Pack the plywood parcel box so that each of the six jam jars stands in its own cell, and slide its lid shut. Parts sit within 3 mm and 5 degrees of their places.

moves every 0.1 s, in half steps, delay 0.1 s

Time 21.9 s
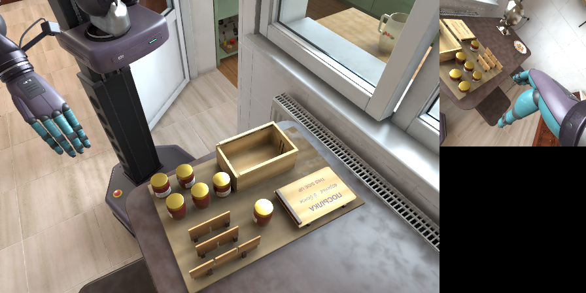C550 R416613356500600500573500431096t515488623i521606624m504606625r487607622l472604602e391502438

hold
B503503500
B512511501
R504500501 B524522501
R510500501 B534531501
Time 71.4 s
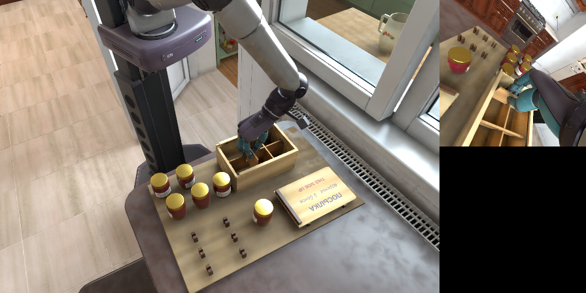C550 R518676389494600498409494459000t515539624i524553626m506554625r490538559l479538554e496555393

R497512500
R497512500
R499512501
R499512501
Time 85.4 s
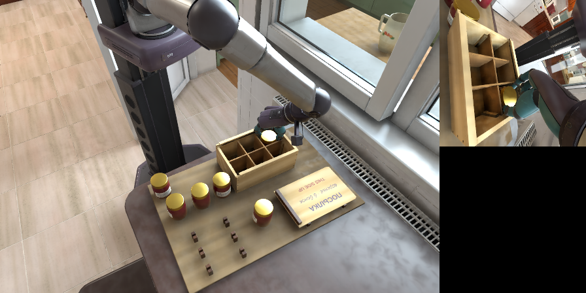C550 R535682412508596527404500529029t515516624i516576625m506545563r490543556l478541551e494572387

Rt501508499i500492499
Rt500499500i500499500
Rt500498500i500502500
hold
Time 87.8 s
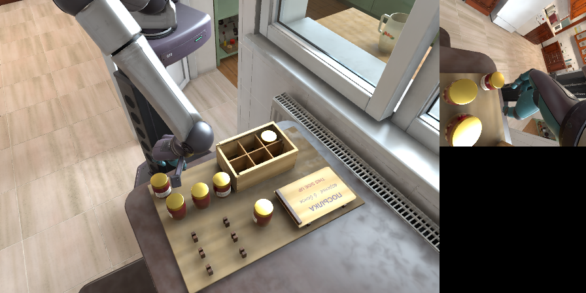C550 R455673374508596527404500530031t515515624i515578625m506544574r491540566l479539560e437549380

R444502477
R472500489
hold
hold
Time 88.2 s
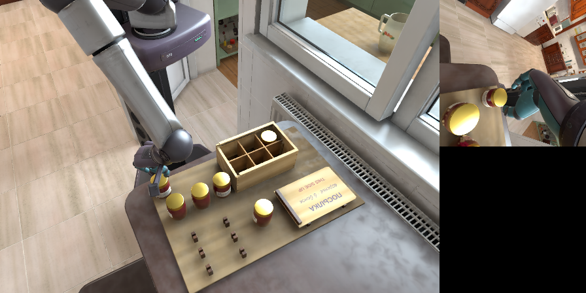C550 R448674371508596527404500529031t515515624i515578625m506544574r491540566l479539560e434549381

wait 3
R500498503
R501498504
hold
hold
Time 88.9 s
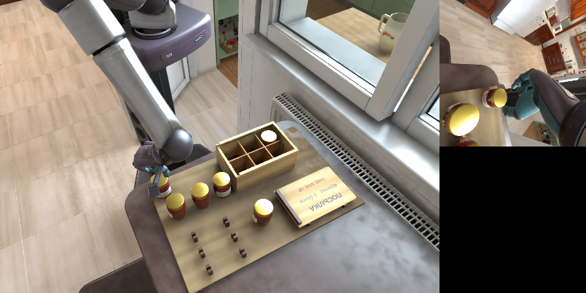C550 R448674372508596526404500529031t515515624i515578625m506544574r491540566l479539560e434549381

hold
R500512503t500495500i500505500
R500526503
R500538500
R500540500
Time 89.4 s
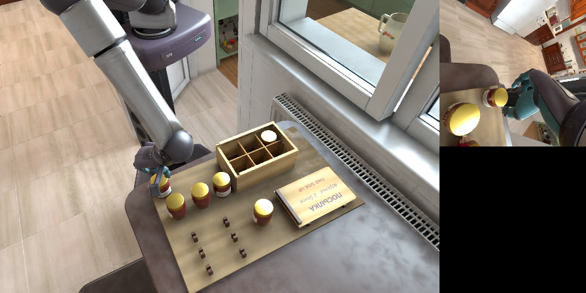C550 R448676372508596526404500529037t515511624i515583625m506544574r491540566l479539560e434552380

R499538501
R499532504
R500520503
hold
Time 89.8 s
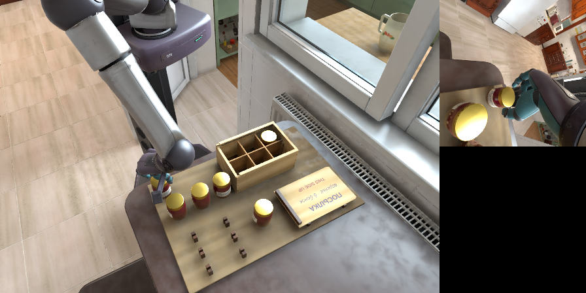C550 R448683372508596527404500530038t515510624i515583625m506544574r491540566l479539560e435557378

hold
hold
Rt500506500i500495500
hold
Rt500506500i500495500
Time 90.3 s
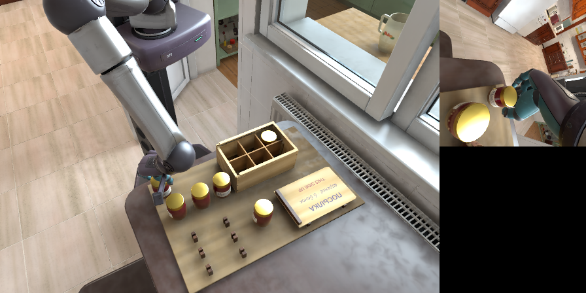C550 R448684372508596526404500529035t515513624i515581625m506544574r491540566l479539560e435557378

Rt500504500i500495500
Rt500503500i499500500
Rt500499500
Rt500504499i500494499m500500499l500500499
Rt501509499i502488499m500500497r500500497l500500497
R499496501t501514498i502485498l501500497
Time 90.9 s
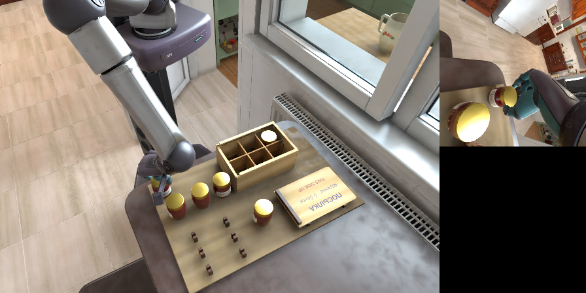C550 R448684372508596526404500529029t515517624i515578625m506544573r491540565l479539559e435557378

R499476501m500500497
R500452503t501515498i501485498m500500497r499500497l501501498
R500416503m500500497l500500498
R501390504m500500497r500500497l500500498
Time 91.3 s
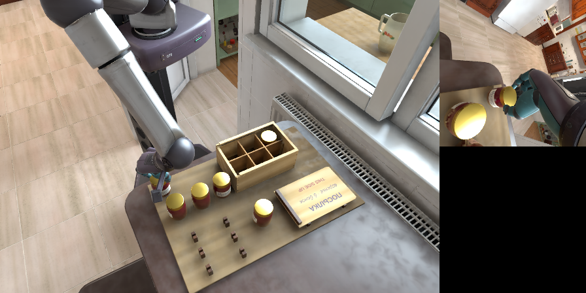C550 R448677371508596526404500529028t515518624i515577625m506544569r490540561l479540555e434552380

R511378508m500500497r500500497l500500498
R530386518
R564422534t501515497m500500497r500501497l500501498
R596460548500502500500
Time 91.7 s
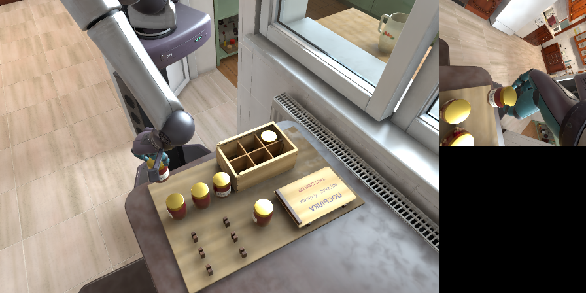C550 R453658374508596526404500530028t515518625i515577626m506544566r490540559l479540553e435537387

R617488557m500500497l500501498
R623498560
R623502563m500501498r499501499l500501499
R623502563
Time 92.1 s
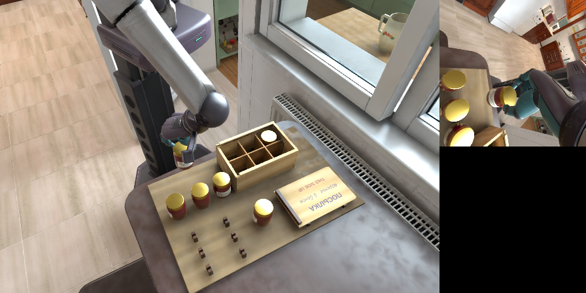C550 R474657383508596526405500530027t516518624i515577626m506544563r490541557l478541551e446538385

R621500562501502499500
R623500560r500502499
R621500562
R621500562
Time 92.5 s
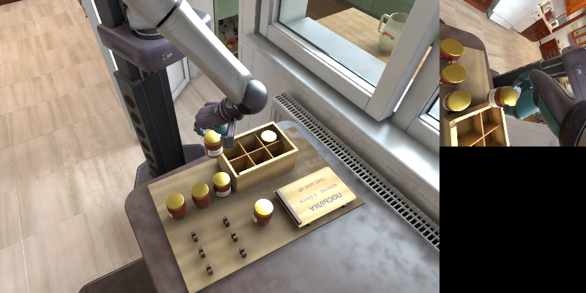C550 R495658393508596526405500531028t516518624i515577626m506545563r490543556l478542551e460543384

R620500560500502500500
R613500556
R591500547
R566500536
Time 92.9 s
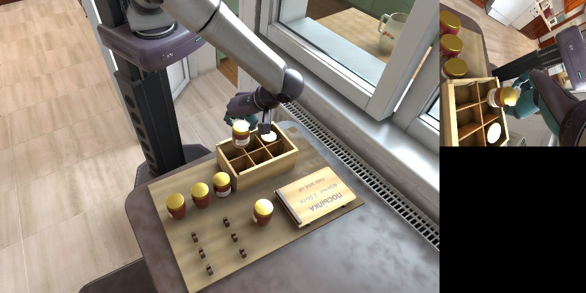C550 R515658403508596526405499531028t516518624i515577626m506545563r490543556l478542551e474548385

R536498521
hold
hold
hold
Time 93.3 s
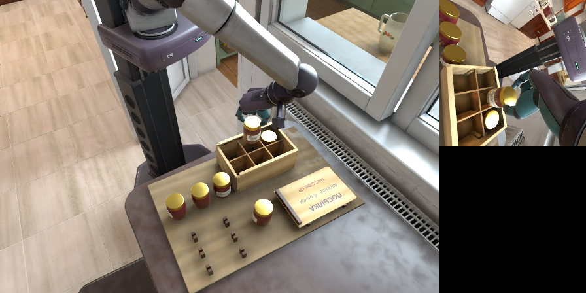C550 R520658405508596526405499532028t516518624i515577626m506545563r490543556l478542551e478549386

hold
hold
R497498500
R496498499
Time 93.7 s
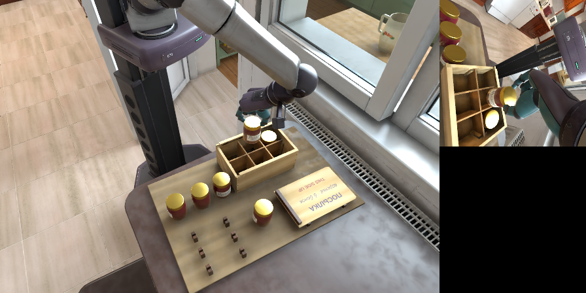C550 R520658405508596526405500532028t516518624i515577626m506545563r490543556l478542551e478549386

hold
hold
hold
R499518499
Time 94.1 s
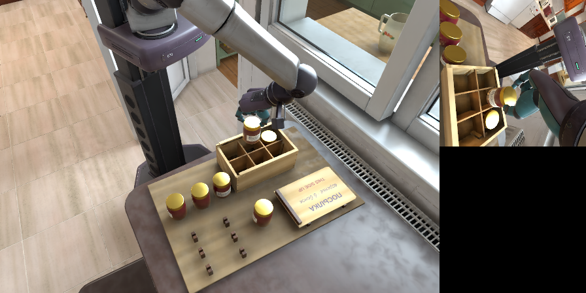C550 R520658405508596526405500532028t516518624i515577626m506545563r490543556l478542551e478549386

R499540499
R499562499
R499574499
R499574499
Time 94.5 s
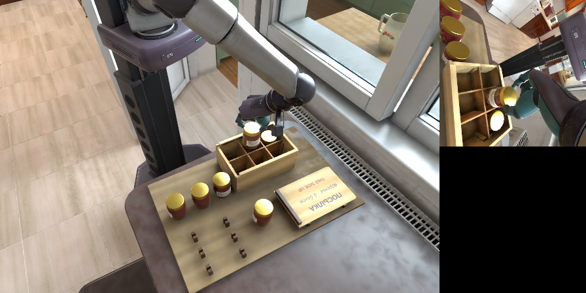C550 R520667404508596526405499532028t516518624i515577626m506545563r490543556l478542551e480556384

R497570500
R499556501
R499544501
R499530501
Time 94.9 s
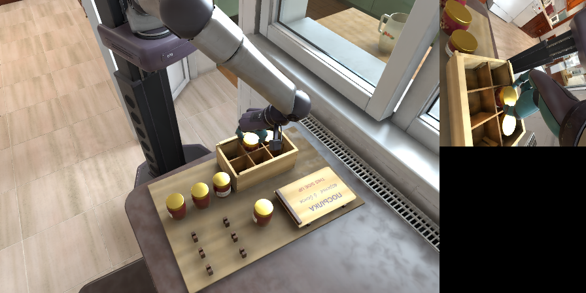C550 R520678404508596526405499532028t516518624i515577626m506545563r490543556l478542551e483564383

R496522501
hold
hold
hold
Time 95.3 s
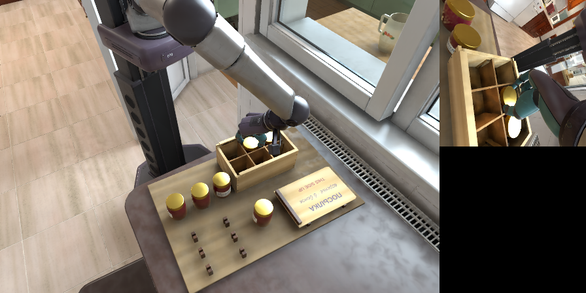C550 R520681404508596526405500532028t516518624i515577626m506545563r490543556l478542551e484566382

hold
R499500501t500507499i500492499
Rt501500500i500499500
Rt500498500i500502500
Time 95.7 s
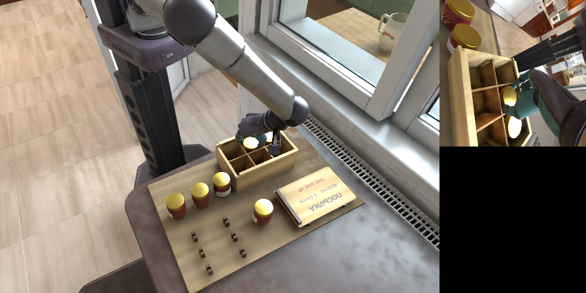C550 R520682405508596526405500532029t516517624i515577626m506545563r490543556l478542551e484566382

hold
hold
Ri500501500
R500486497
R503466491
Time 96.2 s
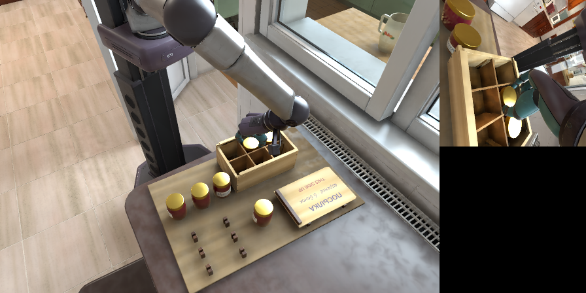C550 R520682405508596526405500532031t516516624i515579626m506545563r490543556l478542551e484566382

R493448479e485458504
R473438462t500499500i500499500m500499505r500498504l501498502e469450501
R447450443m500498507r500499504l501497503
R424472423t499499500m500498508r500498507l500499504
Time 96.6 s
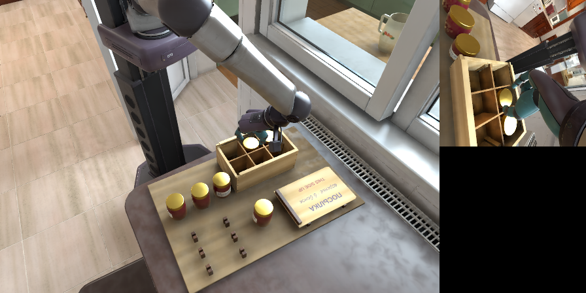C550 R518673400508596526405500532031t516515624i515579626m506544565r490542558l478541552e479558382

R411492411500498500500m500500506r500500504l500499503
R405504405m500501505r500500504
R404508404r500500502l500500502
R401508404r500500502l501500502
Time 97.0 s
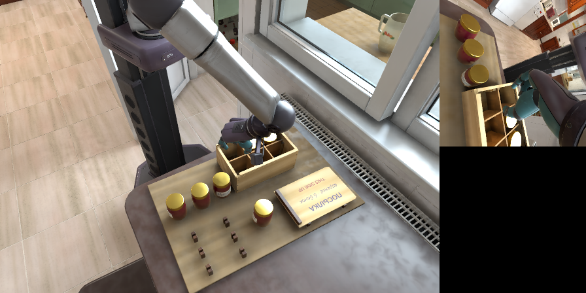C550 R505671387509596526405500531031t515515624i515579626m506543572r490541563l478539556e470556380

R404508407500498500500r500500502
R408508408l501500502
R418506421r500499501l500500502
R435504437r500499501
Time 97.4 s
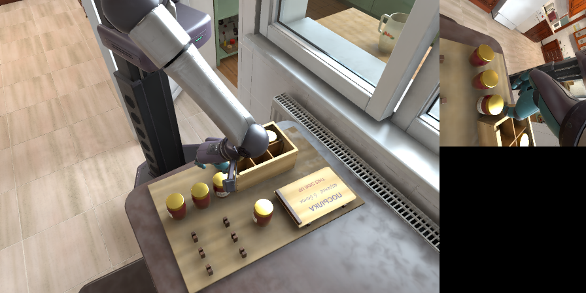C550 R486673369509596527405500530031t515515624i515579626m506544574r490541565l479539558e457558377

R457502458
hold
R491500494
hold
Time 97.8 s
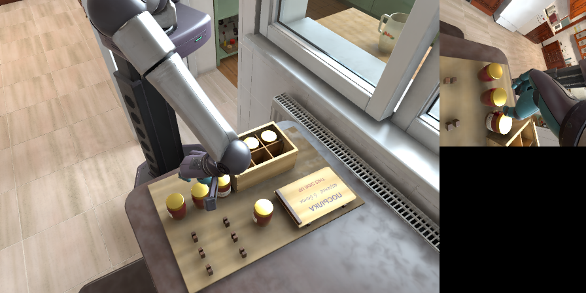C550 R479674362509596527405500530031t515515624i515579626m506544574r490540566l479539559e454558377

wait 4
R500498503
R501498504
hold
hold
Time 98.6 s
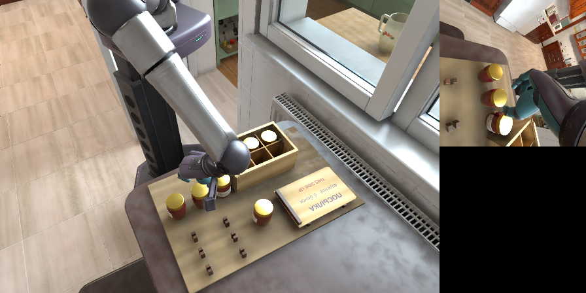C550 R479674362508596526405500530031t515515624i515579626m506544574r490540566l479539559e454558377

hold
hold
R500512500t500495500i500505500
R500526500
R499538501
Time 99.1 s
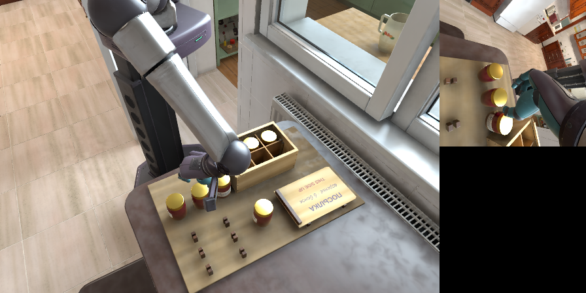C550 R479676362508596527405500530036t515512624i515582626m506544574r490540566l479539559e454560376

R499540501
R499538501
R500532503
R500520503
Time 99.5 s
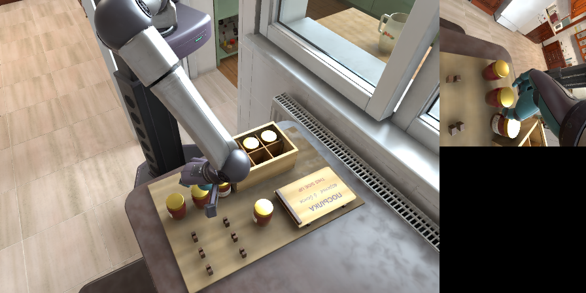C550 R479682362508596527405500530038t515510624i515584626m506544574r490540566l479539559e455564375

hold
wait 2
Rt500506500i500496500
hold
Rt500506500i500496500
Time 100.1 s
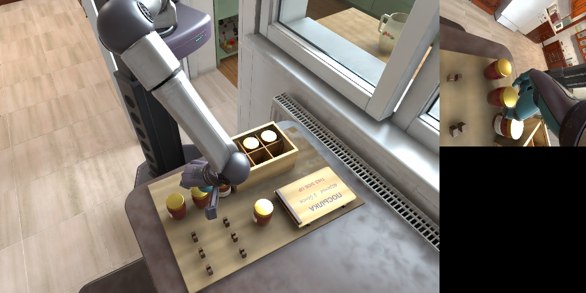C550 R479684362508596526405500530037t515511624i515583626m506544574r490540566l479539559e456566375

Rt500504500i500495500
R499500501t500503500i500495500
Rt500498500i500498500
Rt501504499i501495499r500500499
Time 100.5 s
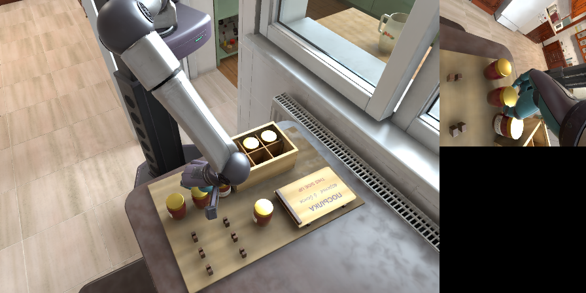C550 R479684362508596526405500530030t515516624i515578626m506544574r490540566l479539559e456566375

Rt501510499i501490499m500500497r500500497l500500498
R501496501t501515498i501486498l501500497
R501476501i501486498m500500497r500500497
R501450501t501515498i502484497m500500497r500500497l501501497
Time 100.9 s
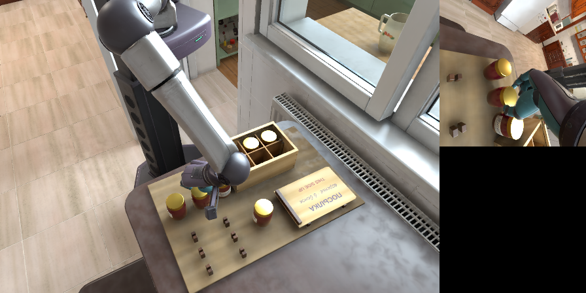C550 R480684362508596526405500530028t515517624i515577625m506544571r490540564l479539557e456566375

R499414501m500500497r500500497
R499388504m500500497r500500497l500500498
R506378514m500500497r500500497l500500498
R519386532
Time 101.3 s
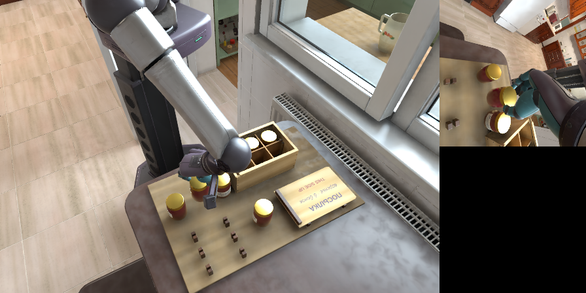C550 R480666362509596526405500530028t515517624i516576625m506544568r490540560l479540554e452553379

R542424563m500500497r500501497l500501498
R561464590
R574492608m500500497l500501498e550482515
R577500613
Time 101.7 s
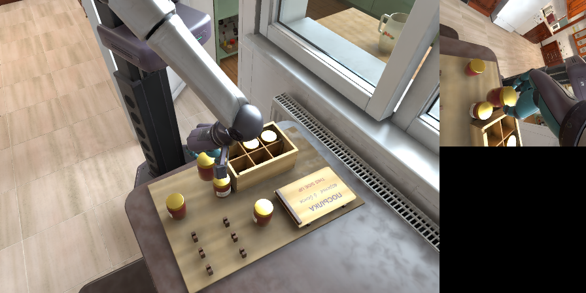C550 R489657375508596526405500530028t515517624i516576625m506544564r490541557l478541552e456545382

R574502613m500501498r499501499l500501499
R570502606
R557500588
R542500566r500502499
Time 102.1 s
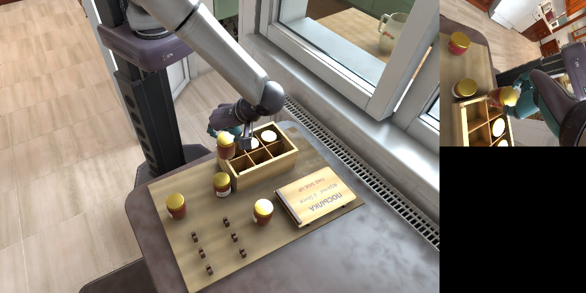C550 R502658393508596526405500530028t515517624i516576625m506545563r490542556l478542551e466544384

R523498539
hold
R501498504
hold
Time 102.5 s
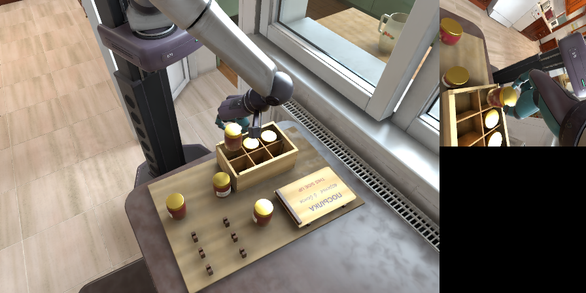C550 R505658398508596526405500530028t515517624i516576625m506545563r490543556l478542551e468544385

hold
hold
hold
R497498500
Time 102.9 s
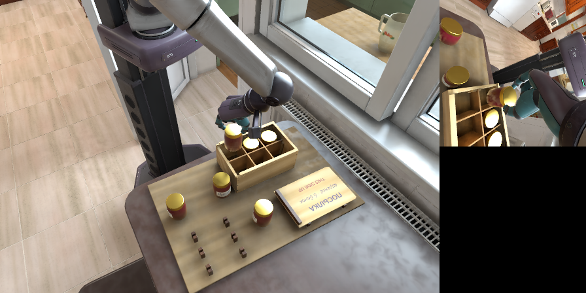C550 R505658398508596526405500530028t515517624i516576625m506545563r490543556l478542551e468544385

hold
hold
R499518499
R497540497
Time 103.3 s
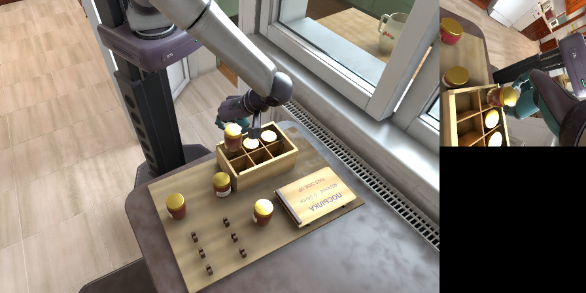C550 R505659398508596526405500530028t515517624i516576625m506545563r490543556l478542551e468545385

R499564499
R497574500
R499576501
R499570501
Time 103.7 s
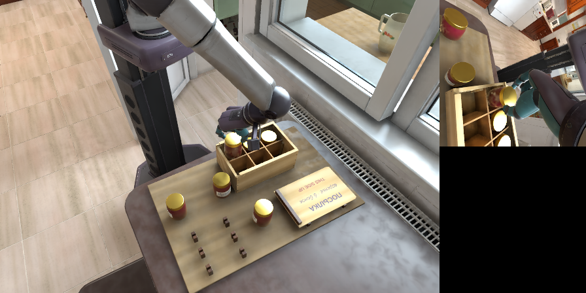C550 R505669397508596526405500530028t515517625i516576625m506545563r490543556l478542551e471551382

R499556501
R497544500
R499530501
R499522501
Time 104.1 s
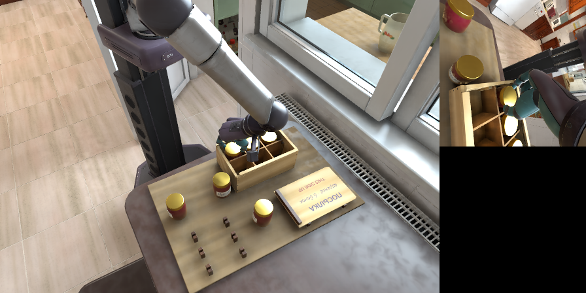C550 R505680397508596527405500530028t515517625i516576625m506545563r490543556l478542551e474561380

hold
hold
Rt502516497
hold
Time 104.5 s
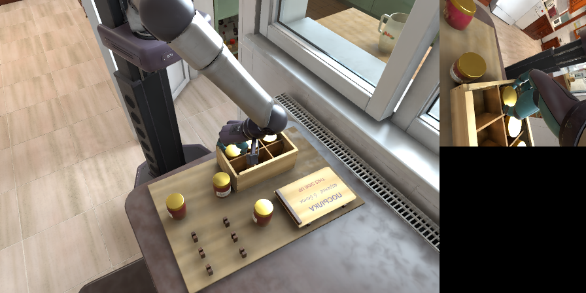C550 R505682397508596526405500530028t515517624i516576625m506545563r490543556l478542551e474562380

hold
R499498501t500508499i500493499
Rt499500500i500499500
Rt499498500i500502500
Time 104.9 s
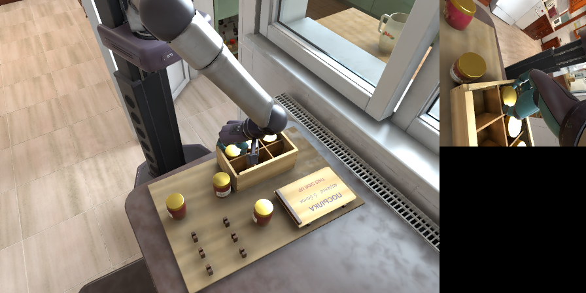C550 R505682397508596526405500530029t516516625i515577625m506545563r490543556l478542551e474562380

hold
R499488499t500499500
R503468491
R497448483497496500500
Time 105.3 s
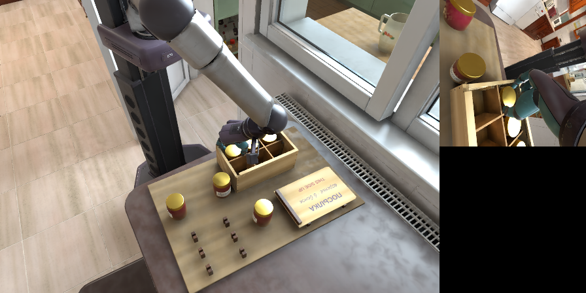C550 R505681397508596526405500530032t515515625i516579625m506545563r490543556l478542551e474562380

R483436475490488499500m500499504r500499502l500499501
R467444465483480497500m500498507r500498506l501498505
R451466456477472498500m500499509r500498504l500499504
R441488449473466496500r500497504l500499503
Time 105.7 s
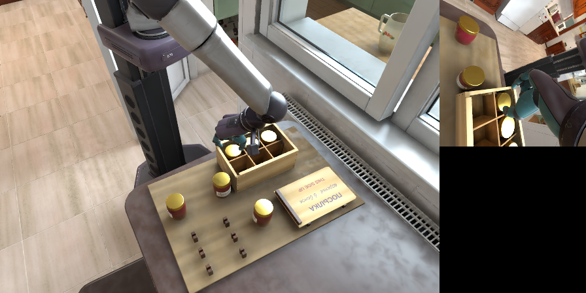C550 R500671391507598519402503520031t515514625i516579625m506543569r490541560l478540555e470550383

R437500444472464495500t500501500m500501505r500498504l500500502
R435504443472464495500
R435504443470464496500m500500502l501500502
R435504443470464496500i499500500r500500502
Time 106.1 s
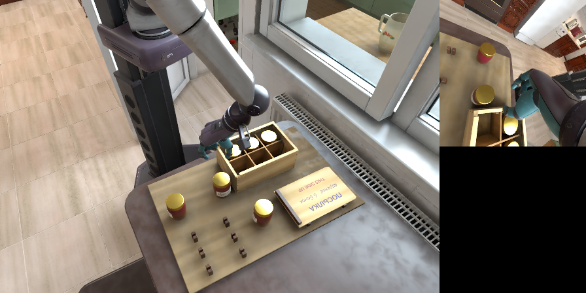C550 R491671382507600506400507500031t515515625i516579625m506544574r490539564l478540556e468544385

R434502445470464496500l500500502
R434502445470464496500r500501501l500500502
R434504445470464496500r500501501
R435504443472464495500
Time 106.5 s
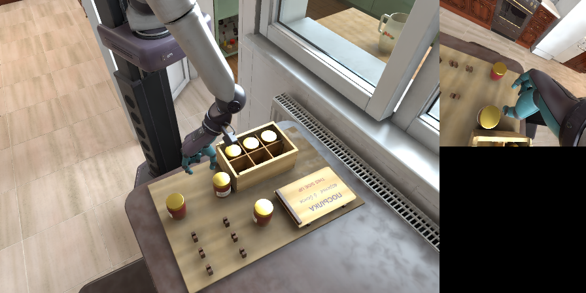C550 R478672370510599488404507475031t515515625i515579625m506544574r490540565l478540559e467538388

R434504445472464495500l501499501
R435504446472464495500
R437506447472466495500
R444506454474470495500
